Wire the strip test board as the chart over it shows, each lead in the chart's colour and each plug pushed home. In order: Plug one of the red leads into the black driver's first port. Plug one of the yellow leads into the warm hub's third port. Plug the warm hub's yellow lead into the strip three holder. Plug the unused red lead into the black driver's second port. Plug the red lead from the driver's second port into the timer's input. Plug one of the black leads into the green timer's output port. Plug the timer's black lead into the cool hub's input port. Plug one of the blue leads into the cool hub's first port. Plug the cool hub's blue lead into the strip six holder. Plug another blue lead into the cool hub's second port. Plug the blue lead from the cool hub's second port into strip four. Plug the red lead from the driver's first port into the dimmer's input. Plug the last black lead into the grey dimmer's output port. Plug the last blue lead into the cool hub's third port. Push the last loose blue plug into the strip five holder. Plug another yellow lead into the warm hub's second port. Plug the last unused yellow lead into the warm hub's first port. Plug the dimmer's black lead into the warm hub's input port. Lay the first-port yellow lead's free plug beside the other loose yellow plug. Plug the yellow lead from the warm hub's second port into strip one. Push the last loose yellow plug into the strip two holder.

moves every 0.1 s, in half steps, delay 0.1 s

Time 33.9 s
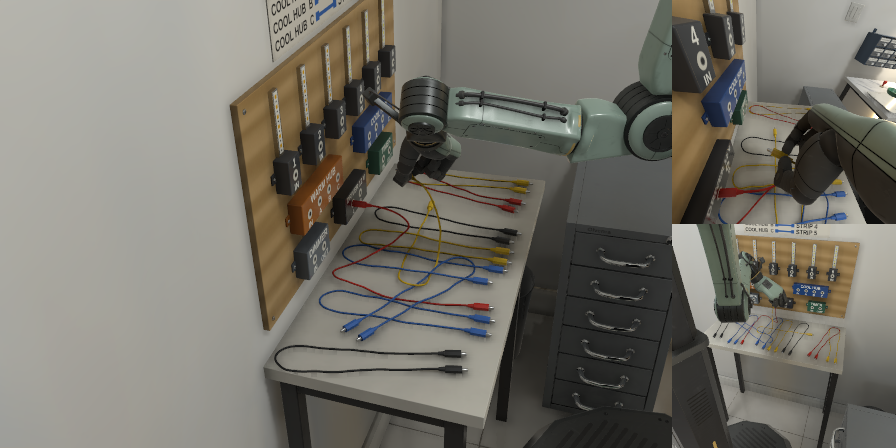C532 R521655531465591522564506577000t521545628i524569631m508554575r486552568e610614493

R436472438501466490500
R443476449501472490500
R454482464499482492500
R468490479495492492500t503517490i504482489
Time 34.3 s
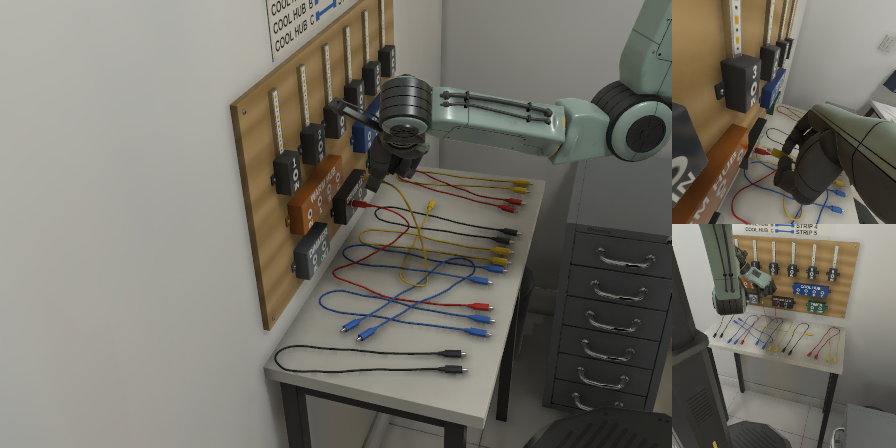C532 R507649517468593515542499591000t522545628i524569631m508554575r486552568e600612489

R483496492496496496500t502515491i503484490r500500499
R496498498t502511494i503488493m500500499
Rt501508496i501491495
hold
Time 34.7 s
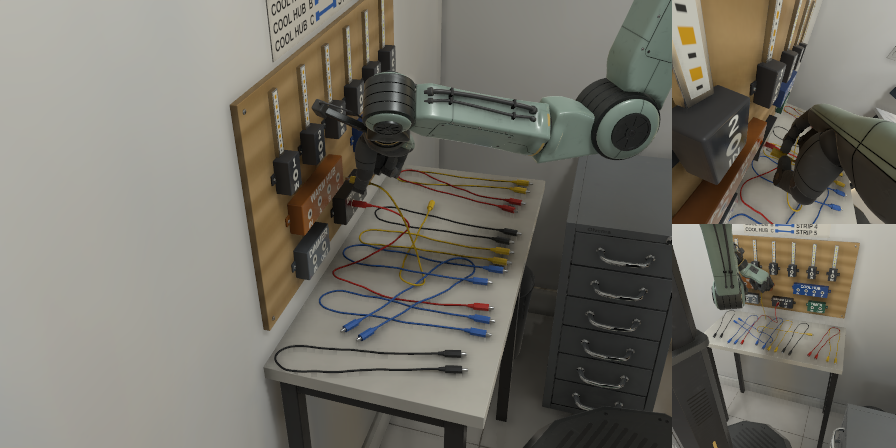C532 R503648514470595512538500593000t522545628i527569631m508554575r486552567e596611488

Rm500500501
hold
R498500500
R494500503500502498500
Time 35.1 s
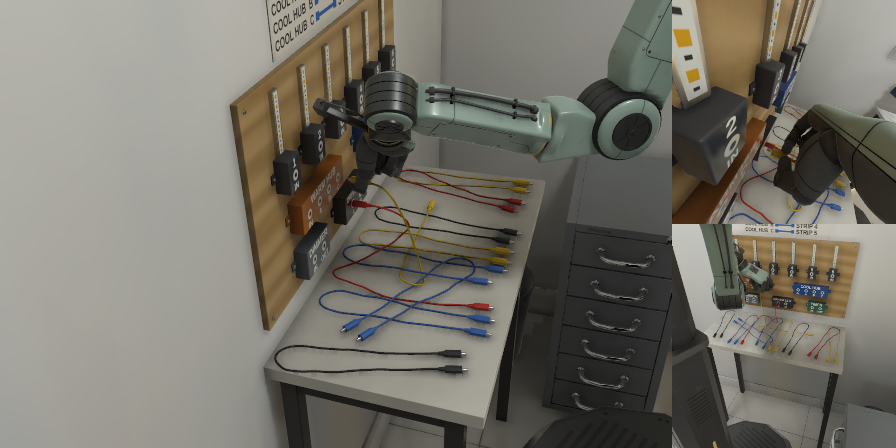C532 R503647514470595512538500593000t522545628i525569631m508554575r486552567e596611488

R490498503498504496500
R490500503
R492500503
R490498505500500498500
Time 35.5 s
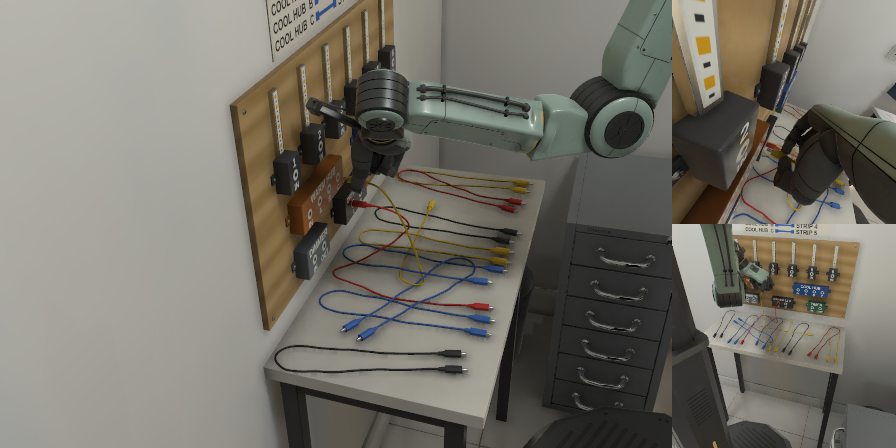C532 R501648514472595512539500592000t522545628i525569631m508554576r486552567e593610488

R486498505
R486498505500500502500
R486498505502500504500
R486498503502500504500t501510495i501490494r500500501
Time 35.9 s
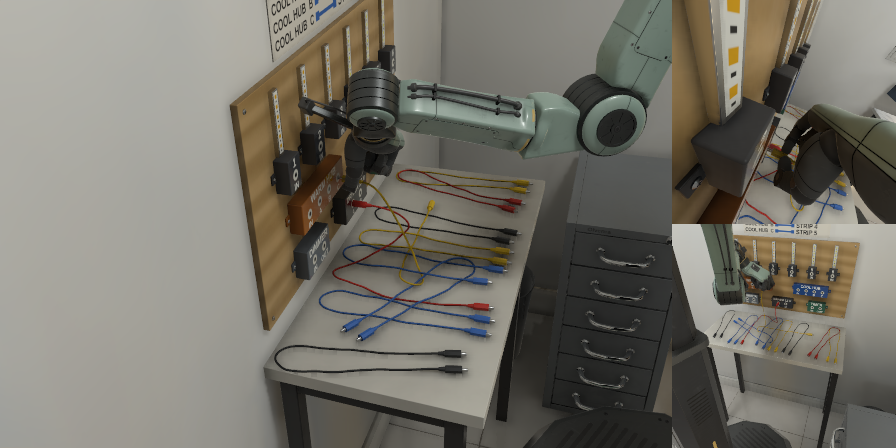C532 R499647515472595512540500592000t522545628i525569631m508554576r486552567e590609489

R486496503502500504500t502512494i502488493
R484498506500500504500t503513493i503485492
R484498506500500504500t504515492i504483490
R484498504500500504500t505517490i504482488
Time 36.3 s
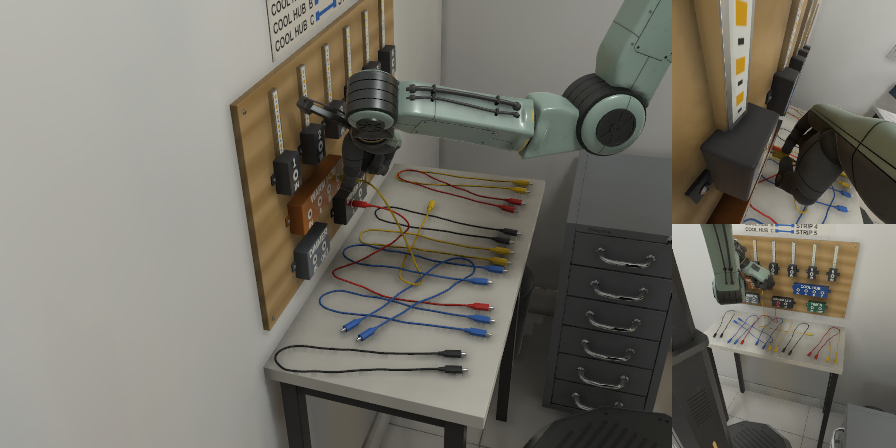C532 R497647516470595513540500592000t520545628i525569631m508554576r486552567e590609488

R482498504502498504500t506519489i504480486
R482498506
R484500504
Ri503480487
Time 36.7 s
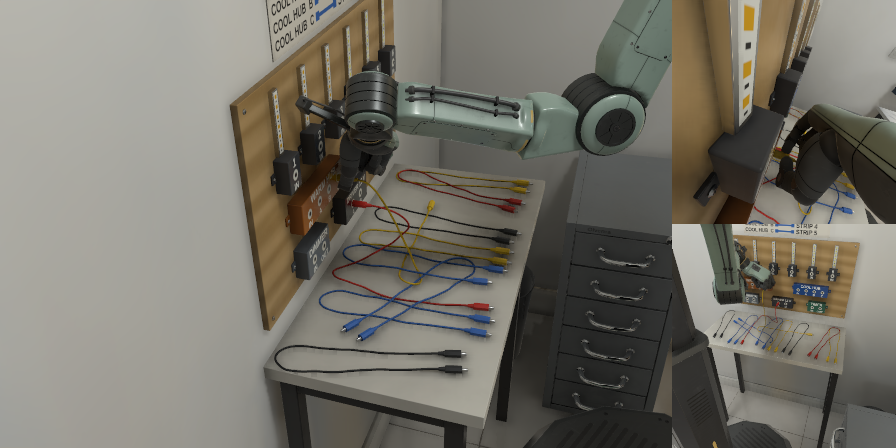C532 R496647517469594514539499592000t519546628i525569631m508554576r486552568e590609488

R486498503
hold
hold
R490498501t504510495i502489494
